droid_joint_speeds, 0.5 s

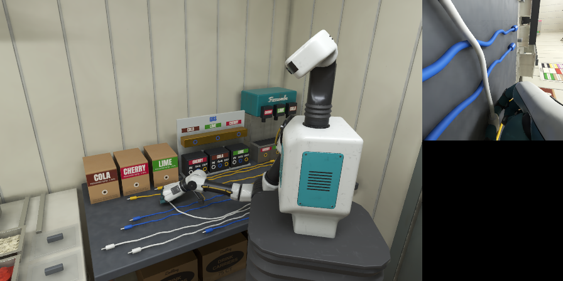R joints 13 16 83 25 -40 -72, 582 -361 3, 55 -48 -69, 65 76 -1, 4, tips 17 33 106, 18 60 108, 7 43 68, -10 40 60, -21 40 55. Torso joints 390. Base. Camera 134 723 753, 19 -92 -35, -98 -20 0

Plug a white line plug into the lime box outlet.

[0.01, 0.10, 0.32, -0.11, -0.32, 0.32, 1.00, 0.002, 0.011, -0.004, 0.003, -0.010, -0.005, 0.000, 0.002, -0.005, 0.000, 0.003, -0.004, -0.001, 0.003, -0.006, 0.000, 0.000, 0.000, 0.000]
